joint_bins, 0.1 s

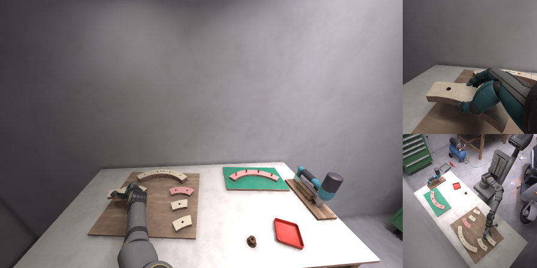R joints 100 -70 115 67 94 21 20, 545 507 95, 16 71 -68, 99 -15 7, 38, tips 13 15 104, 18 65 105, 4 65 105. Torso joints 466. Base. Camera 31 157 670, 90 -7 -44, -7 -100 0

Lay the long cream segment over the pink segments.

128 128 128 128 128 128 128 72 128 128 128 128 128 128 128 128 128 128 128 116 128
